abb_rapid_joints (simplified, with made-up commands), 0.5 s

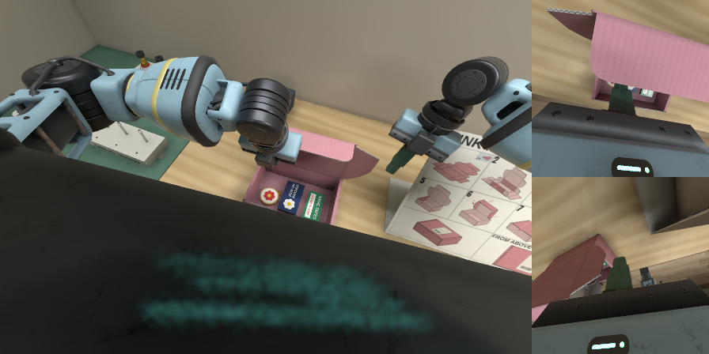R joints 83 39 -73 92 91 -95 72, 462 -187 185, -19 16 -97, -35 -93 -9, 0. L joints 88 31 -86 121 60 -92 85, 407 82 189, 32 -3 -95, -7 -100 1, 0. Torso joints 501. Base. Head 16 58. Camera 102 18 611, 51 14 -85, 27 -96 0
T_ROB_R: MoveAbsJ [83.2,38.7,-73.0,92.1,90.6,-95.3,71.7], v10, fine, tool0;
T_ROB_R: g_MoveTo 0.0;
T_ROB_L: MoveAbsJ [87.6,30.5,-85.7,121.4,59.7,-91.8,85.2], v10, fine, tool0;
T_ROB_L: g_MoveTo 0.0;
Set_torso [500.9];
Set_base [0.0,0.0,0.0];
Set_head [15.5,58.1];

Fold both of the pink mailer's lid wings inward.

T_ROB_R: MoveAbsJ [83.5,38.0,-73.0,90.4,90.4,-95.4,70.8], v20, fine, tool0;
T_ROB_R: g_MoveTo 1.5;
T_ROB_L: MoveAbsJ [88.5,47.3,-82.1,114.8,74.1,-86.3,67.6], v300, fine, tool0;
